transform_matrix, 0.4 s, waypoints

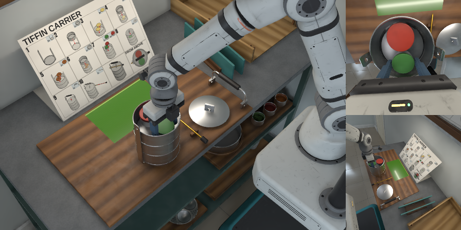R 393 330 157, 0 0 -100, -1 -100 0, 62. Base. Camera -125 806 1105, 44 -43 -79, -70 -71 0
matrix: 1.000 -0.013 -0.005 0.393 -0.013 -1.000 0.000 0.330 -0.005 0.000 -1.000 0.157; gripper: 0.062
base: 0.000 0.000 0.000

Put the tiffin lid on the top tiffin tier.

matrix: 1.000 0.030 -0.003 0.393 0.030 -1.000 0.002 0.320 -0.003 -0.002 -1.000 0.216; gripper: 0.030
